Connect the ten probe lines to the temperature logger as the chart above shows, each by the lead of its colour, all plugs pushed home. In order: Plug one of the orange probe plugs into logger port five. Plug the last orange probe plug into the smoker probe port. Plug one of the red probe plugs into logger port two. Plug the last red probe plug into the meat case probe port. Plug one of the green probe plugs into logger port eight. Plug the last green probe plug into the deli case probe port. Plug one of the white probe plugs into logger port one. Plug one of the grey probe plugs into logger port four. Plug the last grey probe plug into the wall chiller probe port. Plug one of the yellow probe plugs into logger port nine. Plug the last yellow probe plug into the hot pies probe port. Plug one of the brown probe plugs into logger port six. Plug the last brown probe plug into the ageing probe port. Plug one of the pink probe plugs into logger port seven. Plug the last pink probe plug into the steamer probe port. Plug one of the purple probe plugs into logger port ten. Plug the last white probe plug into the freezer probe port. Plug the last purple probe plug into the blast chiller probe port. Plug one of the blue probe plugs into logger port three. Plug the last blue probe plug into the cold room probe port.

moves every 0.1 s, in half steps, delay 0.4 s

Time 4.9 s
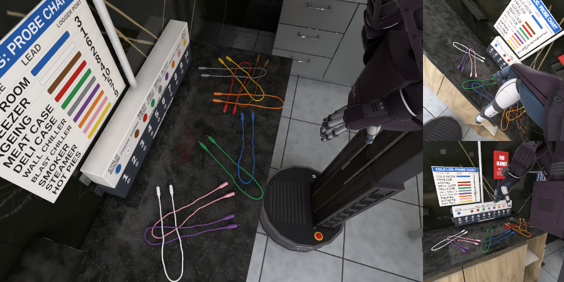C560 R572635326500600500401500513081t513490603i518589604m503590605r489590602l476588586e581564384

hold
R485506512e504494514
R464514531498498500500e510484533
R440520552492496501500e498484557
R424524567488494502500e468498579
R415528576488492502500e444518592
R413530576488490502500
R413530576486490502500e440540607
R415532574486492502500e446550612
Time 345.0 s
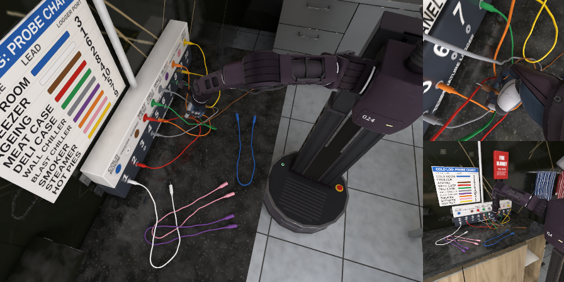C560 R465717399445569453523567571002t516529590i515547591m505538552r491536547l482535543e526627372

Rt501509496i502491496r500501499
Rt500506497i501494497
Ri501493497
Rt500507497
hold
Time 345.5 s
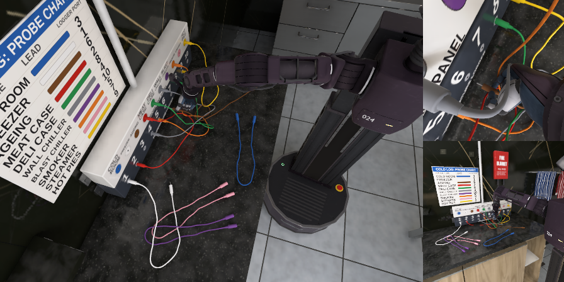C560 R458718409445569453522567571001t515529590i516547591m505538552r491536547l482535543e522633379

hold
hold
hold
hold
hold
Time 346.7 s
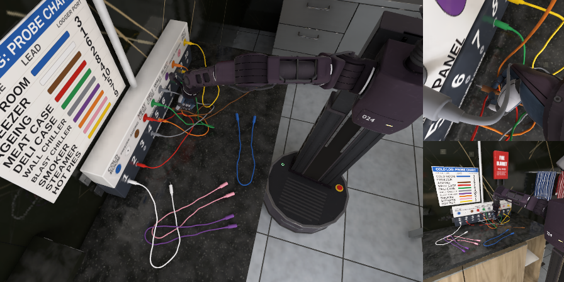C560 R457718410443568454524567571002t514528590i516547592m505538552r491536547l482535542e522634379

R502498500
hold
hold
hold
R498498498497500493500
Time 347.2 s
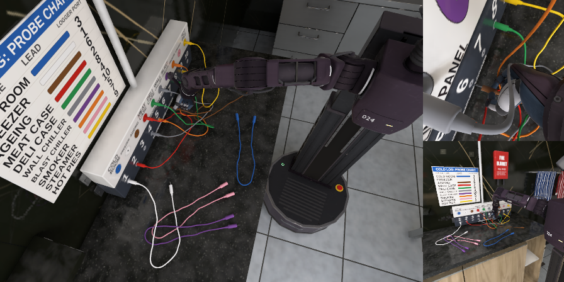C560 R455718411440568458526567570002t514528590i516547592m505538552r491536547l482535542e522636378

R496498499496502489500
R496500501498502489500
R493500503
R493498503
R493498503
R495498503
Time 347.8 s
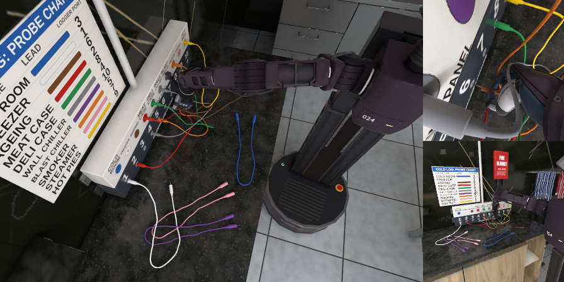C560 R454718411443570457530567568002t514528590i516547592m505538552r491536547l482535542e521638378

R493498503
Rt502509496i502492495
Rt502510496i502490495
Rt503511495i502489494
Rt503513494i501488493
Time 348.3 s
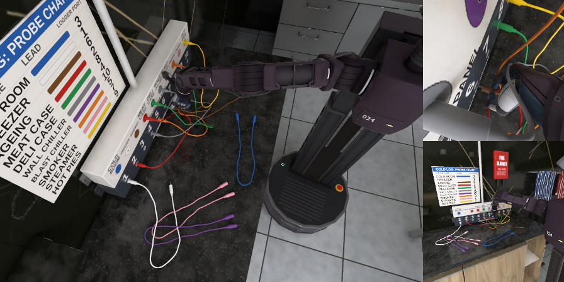C560 R452718411444571457531566568002t513528590i515547592m505538552r491536547l482535542e521640379

Rt504514493i502487492
Rt504515492i503486491
hold
hold
R507500497
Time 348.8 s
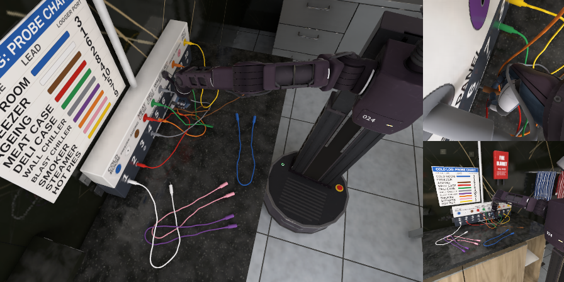C560 R452718412443571457531566568002t512529590i515547592m505538552r491536547l482535542e520641380

R515500495
R519500493t503513494i502488493
R519496493t503509497i502492496
Rt503507497i501493496
hold
hold
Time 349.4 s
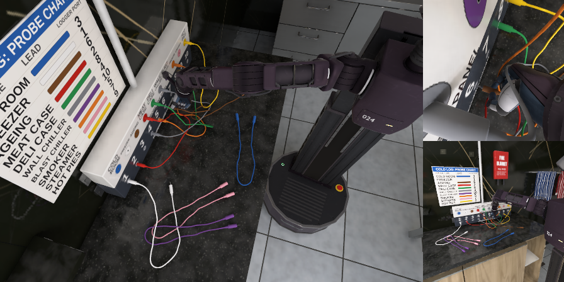C560 R453718411443571457531566568001t513528590i516547592m505538552r491536547l482535542e521640379

hold
hold
hold
R502500500501502506500
R500500500502504511500e502492502
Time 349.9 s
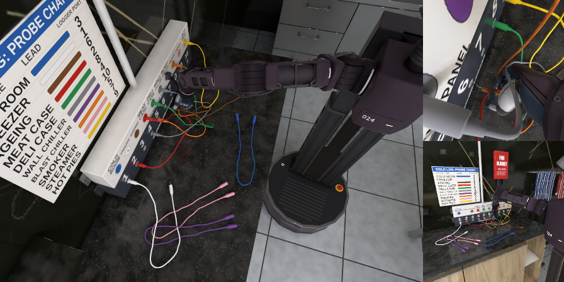C560 R455718411443571457531566568002t514528591i516547592m505538552r491536547l482535542e521638378

R500498500504504511500
R498498502504504511500
R496498501
R493498503
R493498505
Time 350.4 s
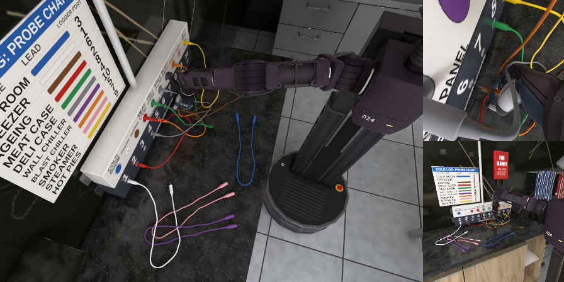C560 R455718411440569458530567568002t514528590i516547592m505538552r491536547l482535542e522637378

R493498505
R493498503
R496498501
Rt502509497i501492496
Rt502510496i502491495
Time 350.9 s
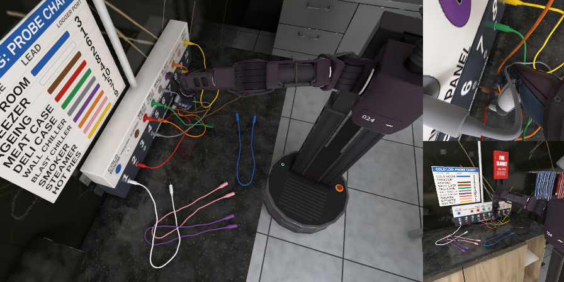C560 R453718411437567461528567569002t514528590i516547592m505538552r491536547l482535542e521637378

R498500500t502511495i502489494
R498500500t503513494i502488493
Rt503511495i500489494
Rt504513494i501488493
Rt503509496i502492495
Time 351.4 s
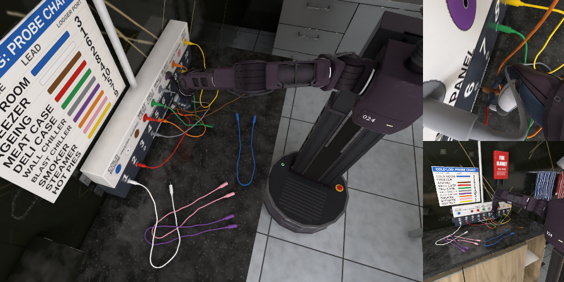C560 R452718412437567461528567569002t513528590i516547592m505538552r491536547l482535542e521638378

Rt503508497i502493496
hold
Rt503509496i501491495
R500494500t503511495i501490494
R498496500
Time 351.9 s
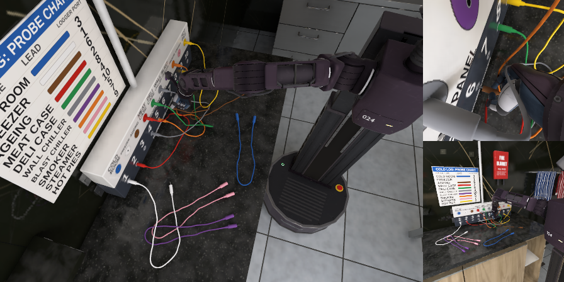C560 R451718412437567461528567569002t513528591i515547592m505538552r491536547l482535542e521639378

R498502500t503508496i502492496
R498508500t503510495i502491495
R498502500t503512495i502489494
Rt503513494i501488493
R498496500t504514493i502487492
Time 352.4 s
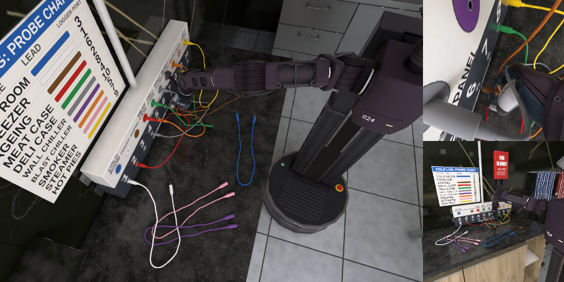C560 R451718412437567461528567569002t513528591i515547592m505538552r491536547l482535542e521638378

Rt504516492i503486491
hold
hold
hold
Rt505518490i504483489
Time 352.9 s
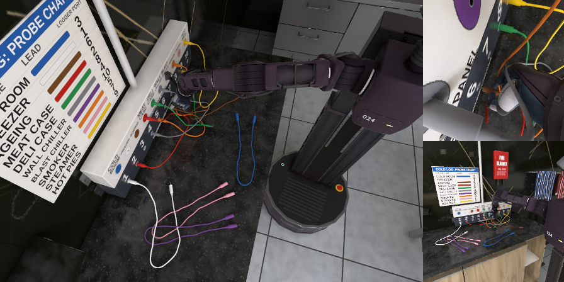C560 R451718412437567461528567569001t512529591i515547592m505538552r491536547l482535542e521639378

R500500500500502500500t505521487i504480485
R496498501501506504500t505522486i505480484
R491498503503510507500
R487498502
R486498502502506502500
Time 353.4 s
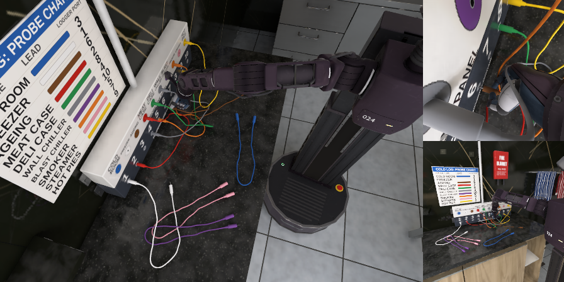C560 R451718412436567461528567569001t512529591i515547592m505538552r491536547l482535542e521639378

R483498503500504500500
R481498505
R481498505
R481500505
hold
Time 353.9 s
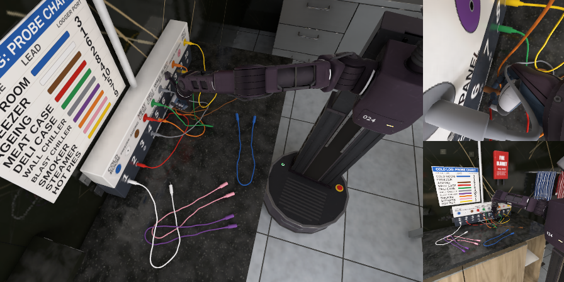C560 R449718412432565466530567568001t511530590i515547592m505538552r491536547l482535542e521641377

hold
hold
hold
hold
R486500502502504502500
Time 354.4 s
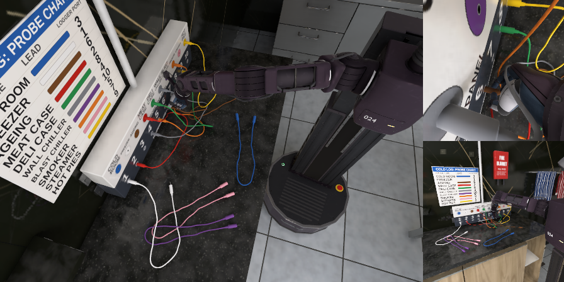C560 R448717413432565466530567568000t510530590i515548592m505538552r491536547l482535542e521643378

R485500503503506505500
R485500503503506505500
R485500503
hold
hold
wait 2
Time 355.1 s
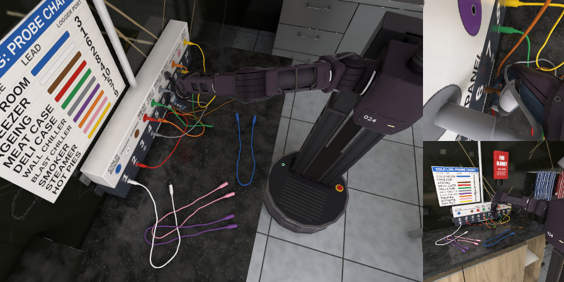C560 R447717413429563470530567568000t509530589i515548592m505538552r491536547l481535542e521643376

hold
R491500503t508518489i504481486m500499501r500500501l500500501
R498500500t507508496i502491493m500499504r500499503l500500502e499492504
R500500500t505496501i500504498m500500506r500498506l501498503
R502498500t504492501i499509499m500499508r500498507l501498504
R502498500t504491501i499510500m500499506l500499504
R506496499i499509501r500499504l500499503
R520488501t501498500i499506500m500500502r500500503l500500502
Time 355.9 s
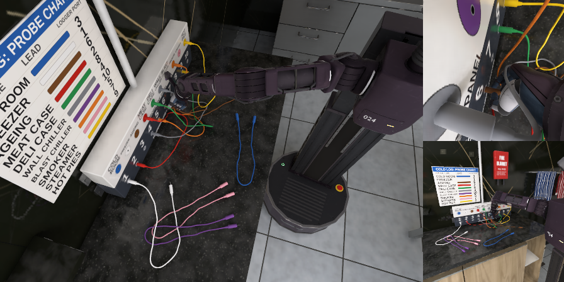C560 R447717413429563470530567568000t509530589i515548592m505537554r491536548l481535543e521642376

R536480504
R563472499t499503499i500498499r500501500l501500501
R585470491t500507498i501491498m500500498r500500498l501500499e523420494
R600474477t500512496i502486496m500500497l500500498e531410499
R605480470t501512495i502487495r500500497l500500498e536412504
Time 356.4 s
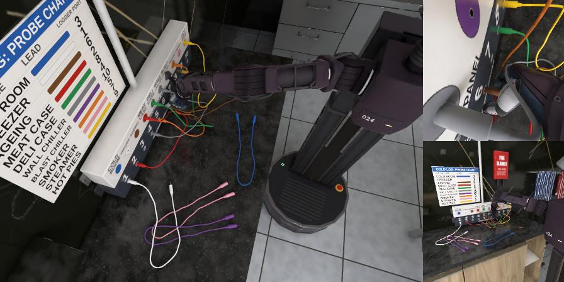C560 R448717413429563470530567568015t515521590i514560591m505536562r491533556l482533549e521639376

R606486464t500494502i499505502m500500502r500500501l500500501e537436484
R606488464m500500502e538466446
R598490464e536490425
R585490468m500500501l500500501e533498431
R570494474e527500448
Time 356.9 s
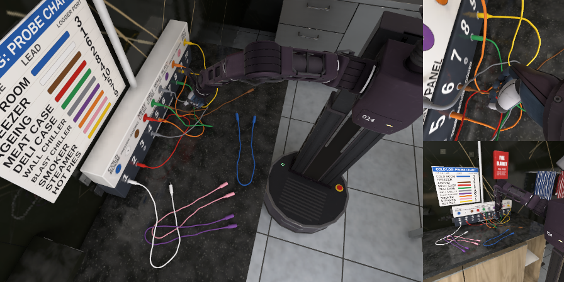C560 R468710410428563469530567568000t515532587i516548587m506536560r492534554l482533547e528619375

R554494481e523502461
R532496489
R513498496
hold
hold
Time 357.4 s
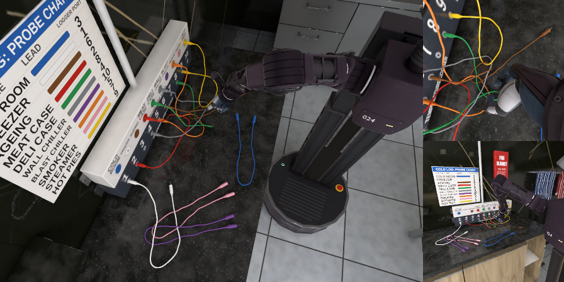C560 R491708402429563470530567568012t515522590i514557591m506536562r492534556l482533549e538615359

hold
hold
R502498502
R498496514504506503500
R490492533509516506500e493496515
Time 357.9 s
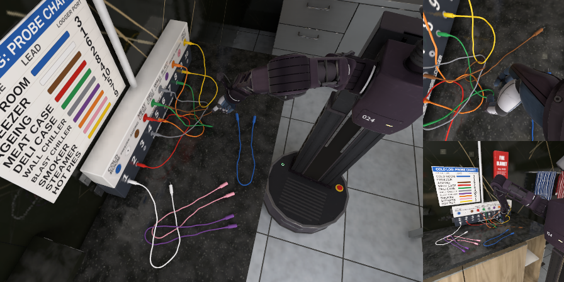C560 R495707401429563470531567568012t515522590i514557591m506536563r492534556l482533549e540615356

R486486558515528507500e487494528
R487482583519542507500e483490538
R496478605523554508500e480492543
R514478614524566504500e479492551
R536482616523578498500
R562490610518588491500e476496565
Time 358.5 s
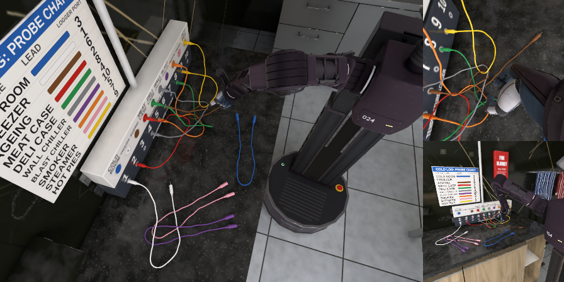C560 R492706410424562484538563568012t515522590i514557591m506536563r492534556l482533549e538614359

R584502590509592483500e478502567
R601512562498596475500e478504569
R605518527487592471500e480508570
R603524494477590468500e482510570
R591524465471582468500e485516564
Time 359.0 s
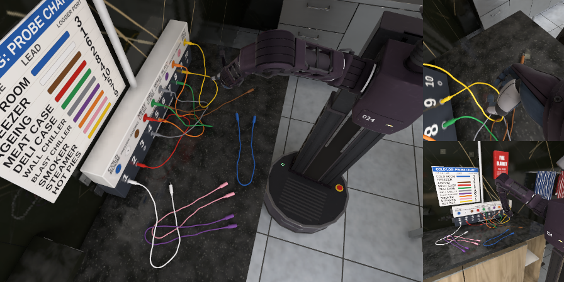C560 R500702440434562543575551541013t515522590i514557591m506536563r492534556l482533549e533612372

R574520446465574467500e485518560
R554512438462562473500e489518553
R535506439463550477500e490516545
R521502449469538482500e492516535
R513500462478526488500e494512525
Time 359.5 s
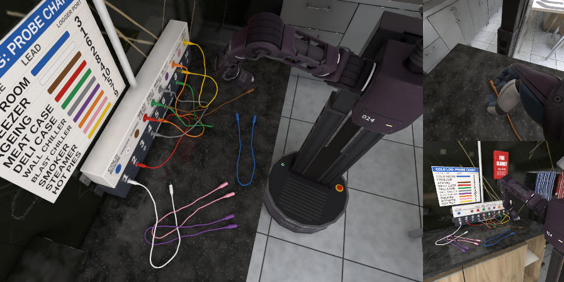C560 R526708442496580560591528468013t515522590i514557591m506536563r492534556l482533549e529613389

R508500479487516494500e497508516
R504498490
hold
hold
R502500498
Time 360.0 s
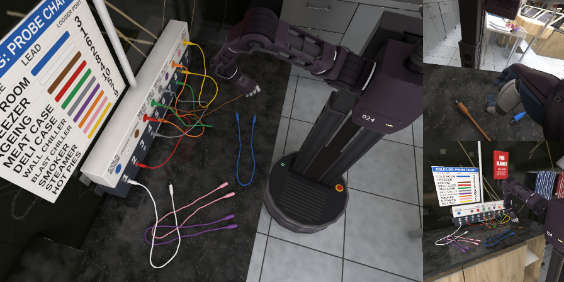C560 R534709429527590533576501435013t515522590i514557591m506536563r492534556l482533549e527616398

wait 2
R503506505
R503512509
R503514509
R501512506
hold
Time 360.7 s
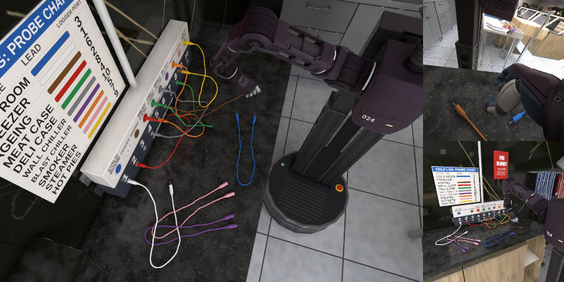C560 R534709428528591532575500433013t515522590i514557591m506536563r492534556l482533549e527617399

hold
hold
hold
R502500500
hold
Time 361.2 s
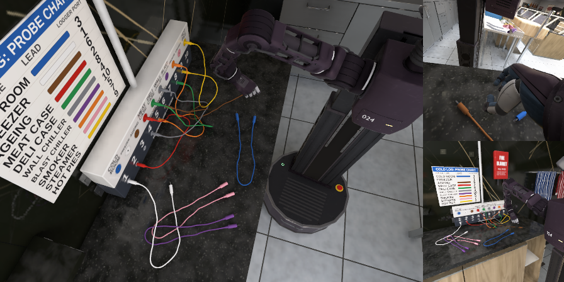C560 R534712430528591532575500433013t515522590i514557591m506536563r492534556l482533549e526619401

hold
R502498498
hold
R502508511
R504524535
R504542556
R505554564
R507562554
R505562531
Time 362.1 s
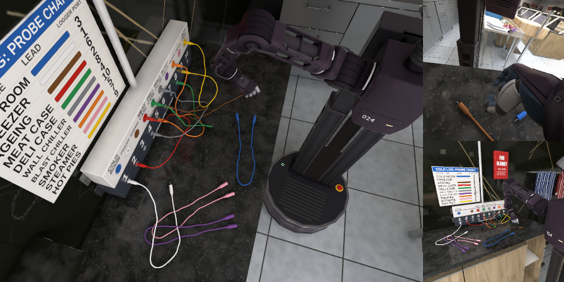C560 R534713431528591532575500433013t515522590i514557591m506536563r492534556l482533549e526620401

R504554511
R502538500
R500524498
R500510498
R502502498500500502500
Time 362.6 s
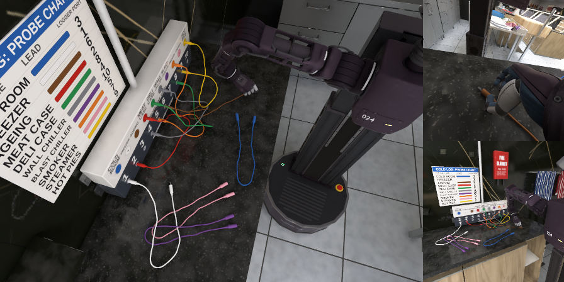C560 R535726444529590531574499433013t515522590i514557591m506536563r492534556l482533549e523633412

Ri500500501
Rt499500501
hold
hold
R500502498500488500500
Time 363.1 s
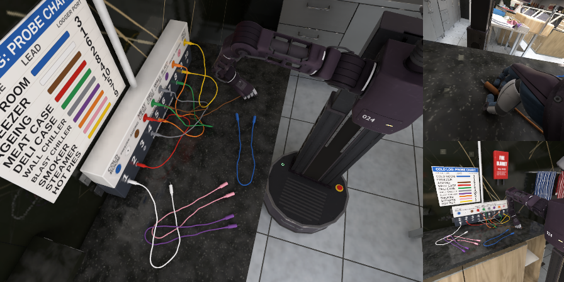C560 R535732444528591532575500433012t515522590i514557591m506536563r492534556l482533549e522637415

R499502496500480500500t498499501
R499502496500484500500i499501501
hold
hold
Rt499504500i500496501
hold
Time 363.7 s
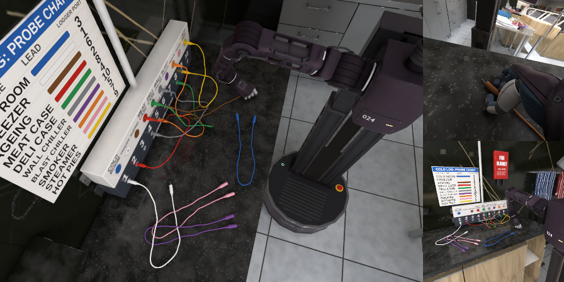C560 R535732444525591534580500440012t515522590i514557591m506536563r492534556l482533549e522637414

Ri501495500
Rt500503500i501495500
Ri501495500
hold
Rt499502499i500497499m500500499r500500499
Rt501511495i502490494m500500498r500500498l500500499
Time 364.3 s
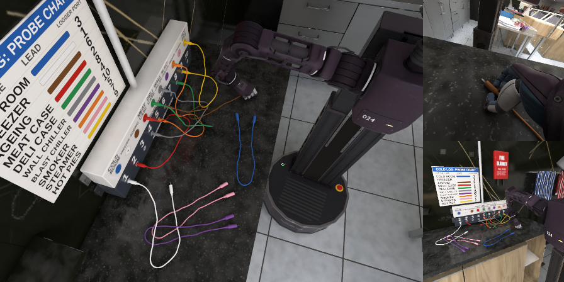C560 R534732444525591534581500441007t515525590i515553591m506536563r492534556l482533549e522636413

Rt502519489i504483488m500500497r500500497l501500498
Rt502519488i503483487m500500497
Rt502519490i503482488m500500497r500500498l501500498
Rt503517491m500500497r500500498l500500498
Rt503514493i503485491r500500498
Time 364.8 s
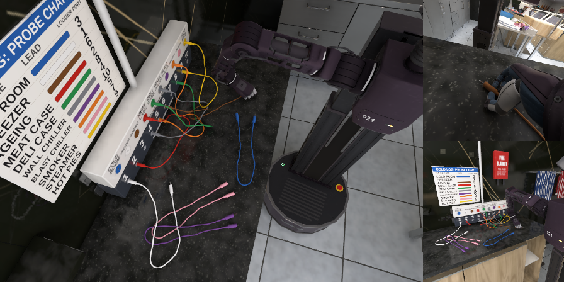C560 R534732444525591534581500441002t515527589i516548591m506536562r492534555l482533549e522636413

Rm500500497r500500498l500500498
Rt503513494i503487492r500500498
Rt502511495i503488493m500500497r500500498l500501498
R503490496r500501498
R503472496m500501498
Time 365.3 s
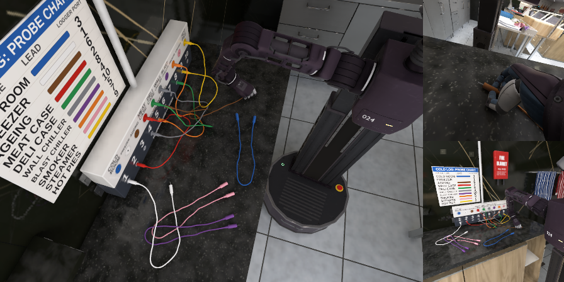C560 R534732444525591534581500441000t514529589i516547591m506536557r492534551l482533546e522636413

R502450498t501510496i502490494r500501499l500501499
R502434498t501505498i501493497m500501499r500501499
R502434498t501504499i501495498l500501499e509456481
R502442498i500495497r500501499
R502460500t501506497i501493496
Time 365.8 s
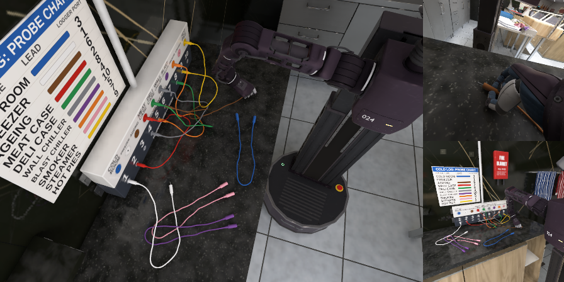C560 R535730444525591534581500441000t515529589i515547591m506537553r492534549l482534544e522635412

Rt502505498i501495497
R500494498t501505498
hold
hold
B501500500
